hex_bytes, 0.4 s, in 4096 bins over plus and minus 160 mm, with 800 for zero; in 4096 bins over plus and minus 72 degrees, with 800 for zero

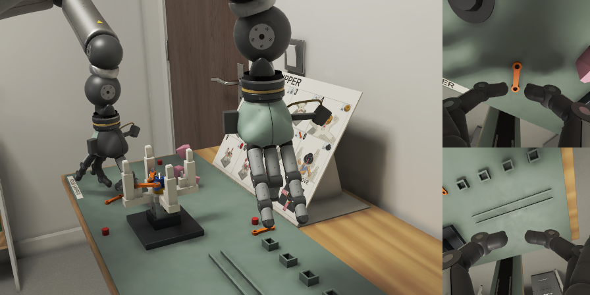R 54 298 656, 1 100 0, 18 0 -98, 20, tips 0 -20 129, 23 101 131, 0 18 130, -23 102 129. L -265 439 1030, -1 100 1, 79 1 -62, 18, tips 0 19 129, 23 -102 129, 0 -17 131, -23 -102 129. Base. Camera 479, -1 32 95, 100 4 0

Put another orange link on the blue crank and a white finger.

800800800800800800D8B8008008008008008008008008008008008007F37EA93D800800800DA1800800800800800800800800800800800800800800800
